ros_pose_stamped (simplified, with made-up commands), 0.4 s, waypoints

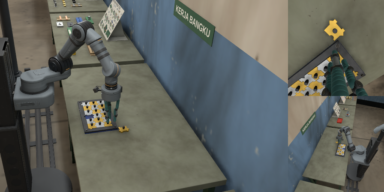R 448 -189 50, 0 0 -100, 13 -99 0, 29. Base. Camera 218 -1612 1074, 24 82 -52, 97 -24 6
pose: {position: {x: 0.4482, y: -0.1887, z: 0.0497}, orientation: {x: -0.998, y: -0.064, z: 0.000, w: 0.001}}
gripper: {position: 0.0289}
base: {forward: 0.0000, left: 0.0000, turn_left: 0.000}

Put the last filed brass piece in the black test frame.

pose: {position: {x: 0.5031, y: -0.2255, z: 0.0480}, orientation: {x: -0.976, y: -0.220, z: 0.003, w: 0.004}}
